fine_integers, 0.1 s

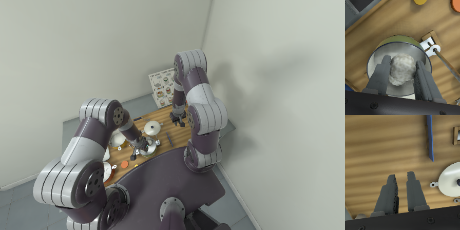R 337 -238 161, 0 0 -100, 4 100 0, 18. L 292 38 107, 0 0 -100, 73 68 0, 40. Base. Camera 5 -32 884, 47 -24 -85, -45 -89 0
33719,-23786,16053,-563,-31370,-50,1840,29187,3779,10659,-12459,-28806,-56,3958,0,0,0

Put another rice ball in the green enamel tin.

33674,-23777,16060,-565,-31366,-30,1840,29099,3793,9987,-12480,-28871,-40,3817,6,-24,-4
